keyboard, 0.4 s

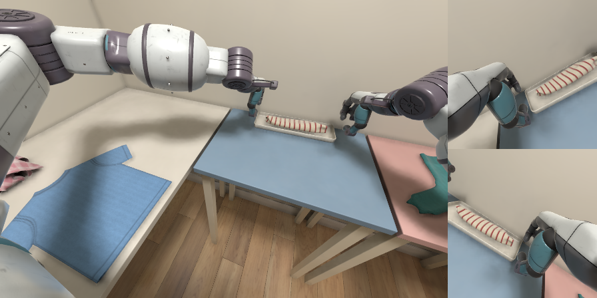R 423 349 485, -2 98 21, 22 -20 95, 18, tips 24 31 133, 25 86 135, 9 55 93. L 130 350 596, 15 98 15, -37 19 -91, 21, tips 24 -29 134, 25 -87 136, 9 -54 93. Base. Camera 440, 0 69 72, 100 0 0

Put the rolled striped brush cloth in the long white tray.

R> a3 r33 s57 k5 j2 z9 thumb 0 -2 0 index 0 2 0 L> a36 r33 s45 k4 j2 z7 thumb 0 1 0 index 0 -1 0
